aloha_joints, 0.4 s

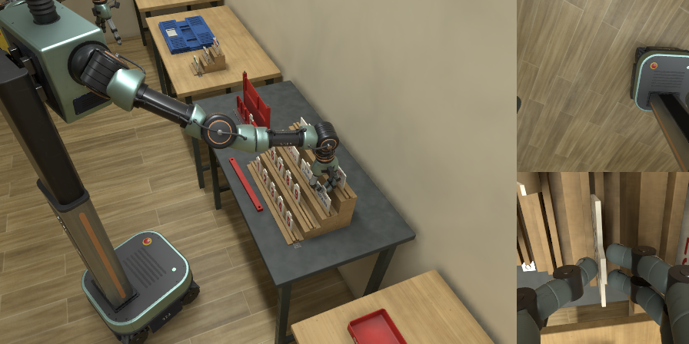R joints 41 44 33 33 -78 -12, 514 -668 998, 11 -5 -99, 91 -40 12, 6, tips 0 -13 145, 12 11 146, -12 11 146. L joints 8 74 108 -103 102 -72, 418 477 1180, 0 0 -100, 0 -100 0, 126, tips 0 75 145, 12 -74 147, -12 -74 147. Torso joints 891. Base. Camera -277 -1146 1983, 49 50 -71, 71 -71 0
[0.132, 1.285, 1.892, -1.801, 1.786, -1.255, 1.00, 0.000, 0.075, 0.145, 0.012, -0.074, 0.147, -0.012, -0.074, 0.147, 0.713, 0.772, 0.582, 0.584, -1.362, -0.217, 0.05, 0.000, -0.013, 0.145, 0.012, 0.011, 0.146, -0.012, 0.011, 0.146, 0.891, 0.000, 0.000, 0.000]

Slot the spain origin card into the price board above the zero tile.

[0.133, 1.284, 1.892, -1.801, 1.786, -1.255, 1.00, 0.000, 0.075, 0.145, 0.012, -0.074, 0.147, -0.012, -0.074, 0.147, 0.725, 0.767, 0.557, 0.576, -1.347, -0.227, 0.00, 0.000, -0.006, 0.146, 0.012, 0.005, 0.147, -0.012, 0.005, 0.147, 0.891, 0.000, 0.000, 0.000]
